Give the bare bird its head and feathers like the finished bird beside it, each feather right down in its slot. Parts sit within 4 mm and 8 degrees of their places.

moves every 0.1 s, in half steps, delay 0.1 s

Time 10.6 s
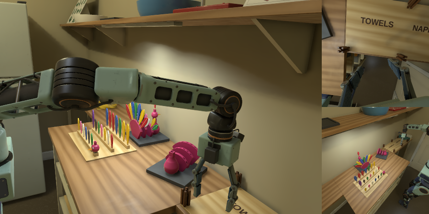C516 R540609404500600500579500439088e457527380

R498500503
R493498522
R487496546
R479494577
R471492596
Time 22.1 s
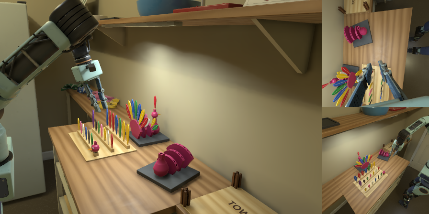C516 R439570506530595509436528429026e440489415

R490432529524502496500e426436464
R486436532525502495500e420440469
R481440536525502495500e414444475
R480444537523500494500e408446483
R477448542522500493500e402452493
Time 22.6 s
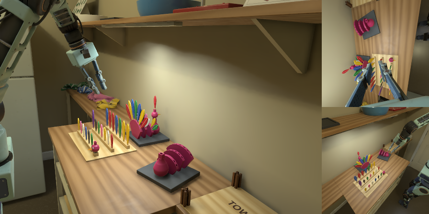C516 R437554514534590528435544437026e423476409

R477456547523500491500e398458503
R473466552521498490500e394464512
R475478553518498490500e395472525
R477488557515498491500e398480536
R481496555513498492500e404488545
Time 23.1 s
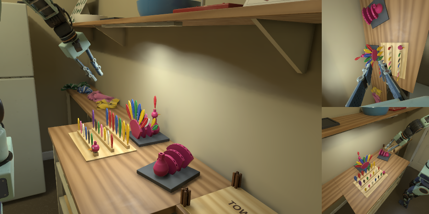C516 R430543527541580544440560447026e394465411

R483506548508500491500e411496552
R492516531497504493500e433504552
R503514502488508497500e465506539
R515512477480512501500e491504525
R511506464478512505500e501502517
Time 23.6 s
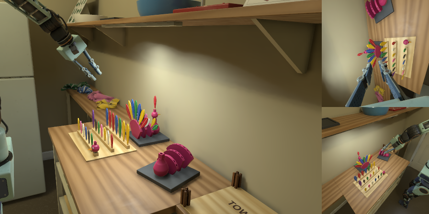C516 R427545537548576544443565449026e374464424

R505506463478512507500e502502516
R500516471480510509500e501504524
R500534486480508509500e499508538
R500552500483506511500e499512552
R500562507485506512500e504514555
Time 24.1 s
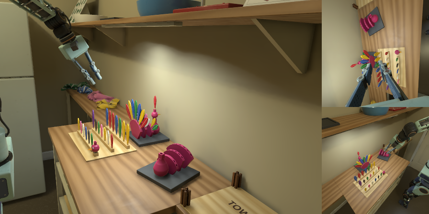C516 R429550529545586523434550444026e374465431

R501564506486506515500e512516555
R502566504487506516500e517518551
R501566503489506517500e522518548
R499562502491504518500e528518542
R498560499492504519500e531518537
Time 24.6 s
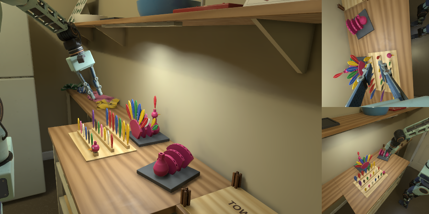C516 R429567530534593510425533443026e378470446

R498556499494506520500e533518534
R497550501495506518500e534516529
R496546499495504518500e536516526
R496542499496504517500e533516522
R496536499497506515500e531516518
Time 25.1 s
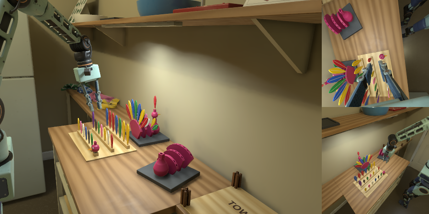C516 R428582530517598502418516445026e387475455

R496532499497504515500e529514514
R497526501498504513500e528512511
R497522501500504512500
R497518501501502510500
R497514501500502507500
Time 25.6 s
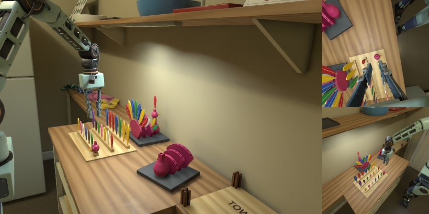C516 R427590530505600500415504448026e394478459

R498508499499502504500
R498506499
R500502500501500503500
hold
hold
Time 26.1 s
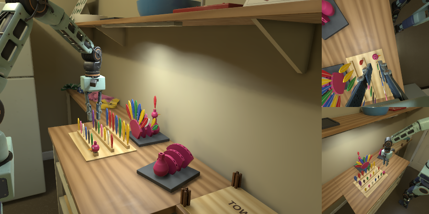C516 R427593530500600500414500449026e396480460

hold
R500516500
R500532500
R500536500
R500534500
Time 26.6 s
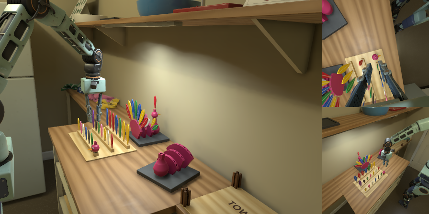C516 R427597530500600500414500449026e397481462

R500526500
R500518500
R502510501
R500506500
R500504500
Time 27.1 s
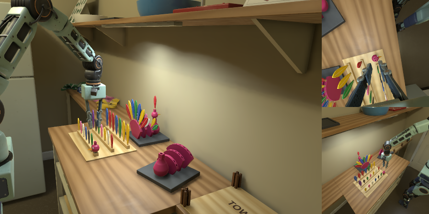C516 R427603530500600500414500449026e398483464

hold
hold
hold
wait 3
R498520503501500498500
R497540508e508516517
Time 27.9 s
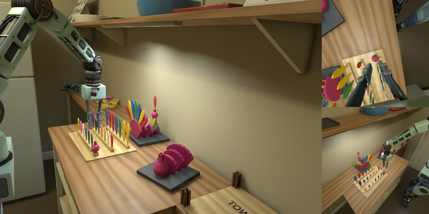C516 R427603531500600500414500449026e398483464

R497556508e512524525
R501560503e511526527
R500556500e509524523
R500548500e509522520
R500536500e507516514
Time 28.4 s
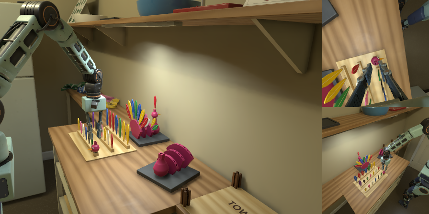C516 R427618532500600500414501449026e401489470

R500526500e505510510
R500516500e503506507
R500508500e501504503
hold
R500500500501502498474
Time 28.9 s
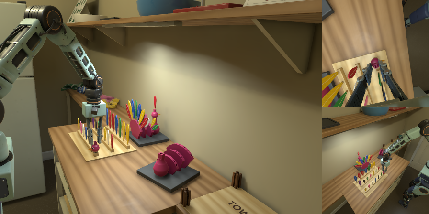C516 R427623532501600500414501449026e402492473

hold
R500500500500500500500
hold
hold
hold
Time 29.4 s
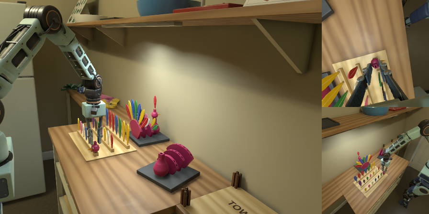C516 R427623532501600501414501449023e402492473

hold
hold
R500498500
R500490500
R500480500
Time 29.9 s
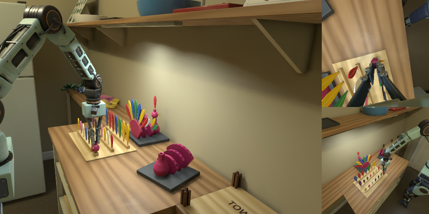C516 R427623532501600501414501449010e402492473

R500470500
R504460498
R528450483
R557444468500498500500
R577446455499494502500
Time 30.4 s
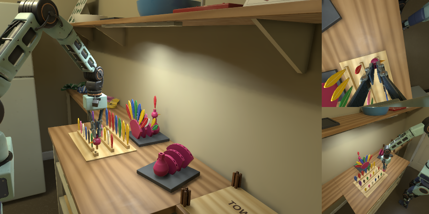C516 R431613529501600501414502449010e401487468

R585452450497492501500
R591456449497490501500
R593456449500490500500
R592462448500490500500
R592464448498488499500
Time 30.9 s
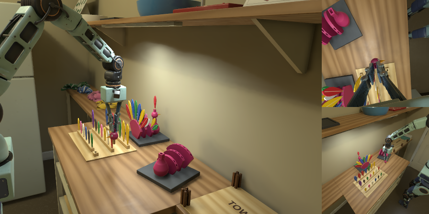C516 R454600515500600500418500442010e409482457

R593468449498488499500
R599470448498488499500
R596478448499488502500e547512476
R598482449500488500500
R599486450498490499500
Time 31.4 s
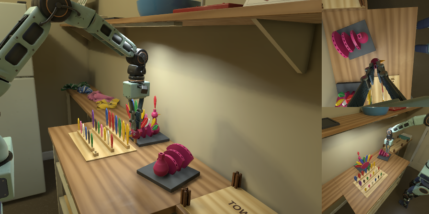C516 R480592500500600499426499433010e419483449

R595490450498490499500
R586498453500492500500
R568502461500496500500
R546504473499498497500
R529506485
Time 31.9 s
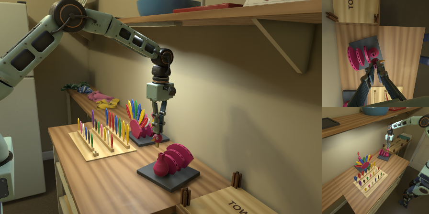C516 R502590488499600499430499428010e431490446

R515506491
R509504494500500500500
hold
hold
hold
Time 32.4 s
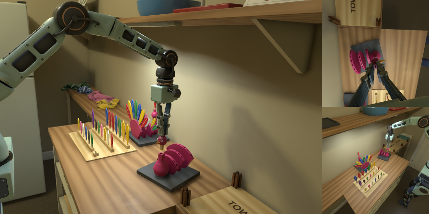C516 R505591486500600499431499428010e434492445

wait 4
R500502500
R499506497503500499500
R499508497
R499508497
R500510500
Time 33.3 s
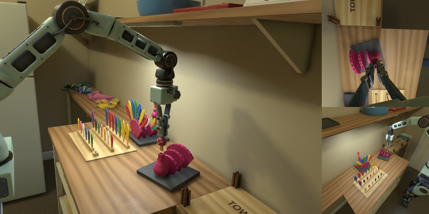C516 R505593485501600500431500428010e434491444

R500510500
R500510500
R500510500
R500512500
R500510500
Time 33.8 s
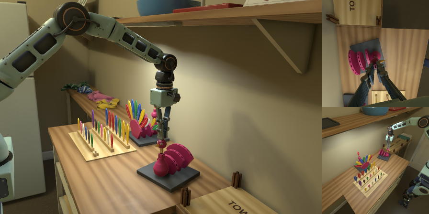C516 R505595485500600500431500428010e434492445

R500510500
R500512500
R500512500
R500510500
R500508500
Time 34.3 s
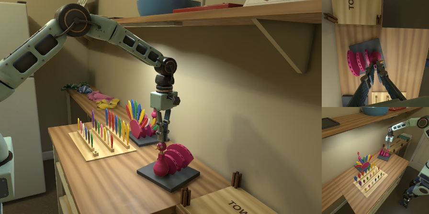C516 R505598485500600500431500428010e435493445

R500510500
R500510500
R500510500
R500508500
hold
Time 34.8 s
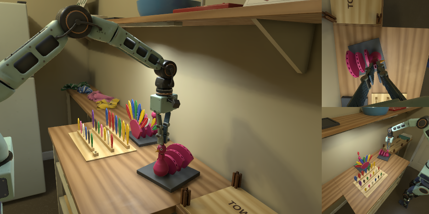C516 R505601485501600500431500428010e436494446

hold
R500500500
hold
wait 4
R500500500500500500516
hold
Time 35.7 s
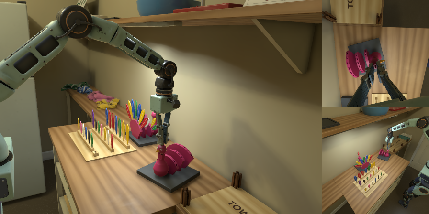C516 R505601485501600500431500428010e436494446

hold
hold
hold
hold
R497488501500500500494
R493468503
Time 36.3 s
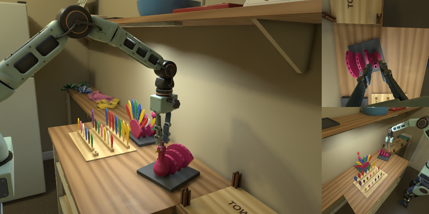C516 R505601485500600500431500428026e435493446

R475462517
R442478538497502498500
R413494556492504495500
R405504562488506490500
R408508560484508487500
